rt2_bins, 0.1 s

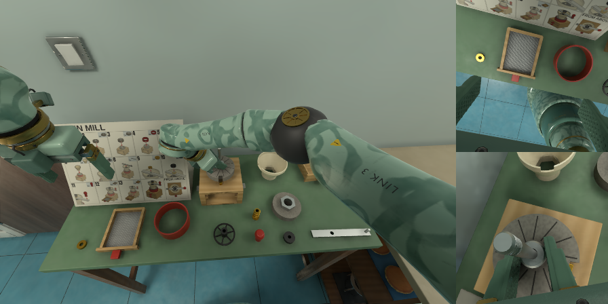R 525 -6 955, 29 -51 -81, -87 -49 0, 28. L 380 293 1115, 9 0 -100, 1 -100 0, 110. Base. Camera 126 -5 1436, 68 -5 -73, -7 -100 0

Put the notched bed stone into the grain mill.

0 128 128 127 128 128 128 255 128 128 128 128 128 128 0 128 128 128
